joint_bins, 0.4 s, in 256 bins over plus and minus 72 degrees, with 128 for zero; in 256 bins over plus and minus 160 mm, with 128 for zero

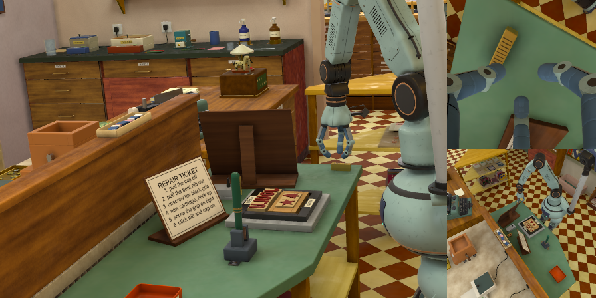R joints 46 25 126 10 24 -142, 260 -290 68, 1 -2 -100, 5 100 -2, 40, tips 0 -28 147, 24 14 146, -24 14 147. Torso joints 299. Base. Camera -140 1678 650, 35 -90 -26, -94 -34 -8

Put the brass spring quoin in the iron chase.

131 135 121 124 131 126 71 128 128 128 128 128 128 128 128 128 128 128 128 128
